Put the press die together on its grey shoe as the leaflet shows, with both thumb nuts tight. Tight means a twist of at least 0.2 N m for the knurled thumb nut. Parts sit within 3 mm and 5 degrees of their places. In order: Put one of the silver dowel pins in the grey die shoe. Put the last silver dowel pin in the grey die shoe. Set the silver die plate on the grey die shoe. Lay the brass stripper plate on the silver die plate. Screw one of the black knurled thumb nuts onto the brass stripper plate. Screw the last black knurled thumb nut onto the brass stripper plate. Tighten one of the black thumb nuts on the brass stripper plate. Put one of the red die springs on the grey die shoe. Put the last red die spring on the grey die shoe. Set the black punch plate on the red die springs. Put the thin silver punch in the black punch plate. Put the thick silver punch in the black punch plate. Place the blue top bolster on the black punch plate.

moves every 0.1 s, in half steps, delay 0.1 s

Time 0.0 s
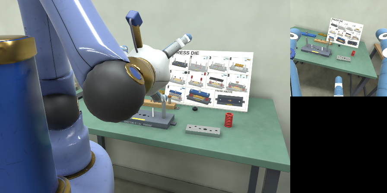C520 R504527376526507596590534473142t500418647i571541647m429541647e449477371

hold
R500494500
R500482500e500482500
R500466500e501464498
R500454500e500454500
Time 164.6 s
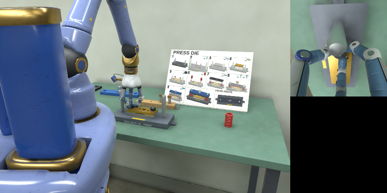C520 R483601499499600498582502558021t500482646i521504647m492515645e463466469

Rt500498500i500501500m498500500
Rt500498500i501501500m498500500
Rt500493500i504505500m491501501
Rt500492500i504508500m488502501
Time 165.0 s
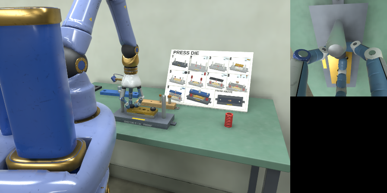C520 R483601499499600498582502557025t500480646i522505647m489516645e463466469

Rt500495500i502507500m489499501
Ri500504500m494498501
Rm497497501
hold
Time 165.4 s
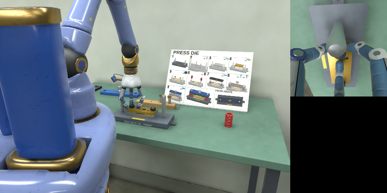C520 R483601499499600498582502557038t500473646i524513647m478515646e463466469

hold
hold
R500480500t500496500i503502500m496502500
R500454500t500490500i508505500m492505500
R498422499t500489500i509506500m491505500
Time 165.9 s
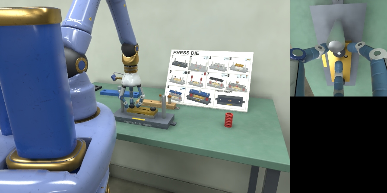C520 R483598499499600498582502557042t500471646i525514647m475515647e462465468

R493400503
R466400511504506498500
R433416517508514496500
R404442523511520498500
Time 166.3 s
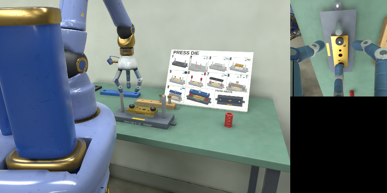C520 R478578501501600501584499555060t500462646i533519647m467519647e452457453

R387466529513522499500
R381482532513524502500
R378494532513524506500
R378502532509524508500
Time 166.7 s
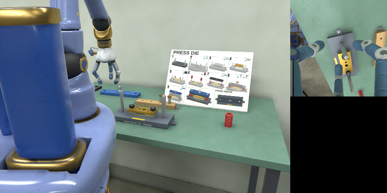C520 R451571508502599511592494538060t500461646i533519647m467519647e441453442

R378508532505524511500
R377514534500524510500
R378520532496524509500
R380526533493524510500
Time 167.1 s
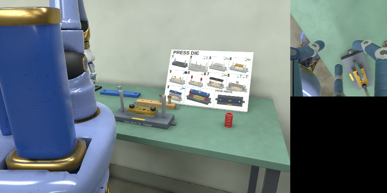C520 R429573513499599512597498523060t500461646i533519647m467519647e439454446

R381532535491524506500
R384540534489522502500
R388550532487522501500
R401560527488520499500
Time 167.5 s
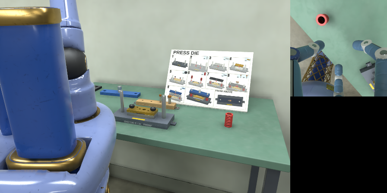C520 R404581520499600505600501506060t500461646i533519647m467519647e432460463

R422566521491516499500
R452562513496510499500
R478550504e482532536
R494528501
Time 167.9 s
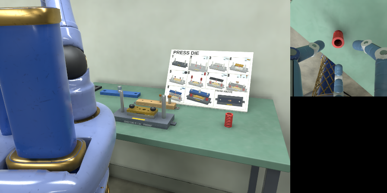C520 R390595524501600498600499496060t500461646i533519647m467519647e420471479

R500510500
R500502500500500500500
hold
R500500500
